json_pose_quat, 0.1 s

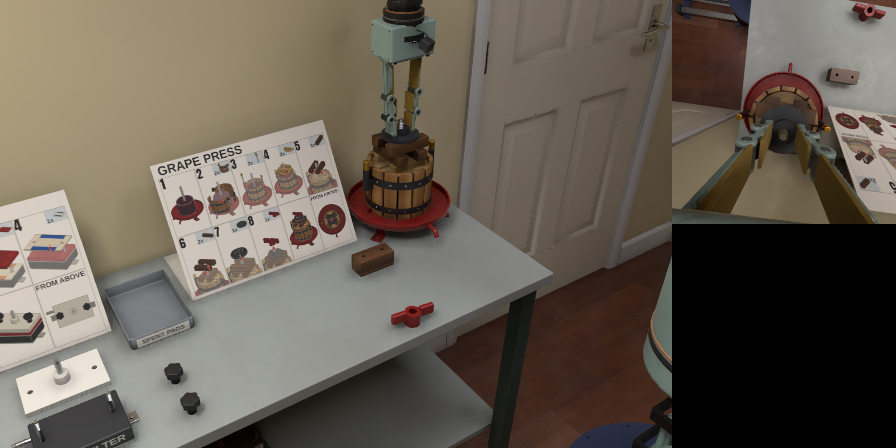R 739 255 1022, -1 0 -100, 0 100 0, 39. Base. Camera -413 1122 1680, 72 -43 -55, -52 -85 -2
{"arm": {"position": [0.739, 0.255, 1.022], "rotation": [0.003, 0.001, -1.000, 0.000], "gripper": 0.039}, "base": [0.000, 0.000, 0.000]}

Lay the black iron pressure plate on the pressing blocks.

{"arm": {"position": [0.739, 0.255, 1.021], "rotation": [0.003, 0.000, -1.000, 0.000], "gripper": 0.056}}
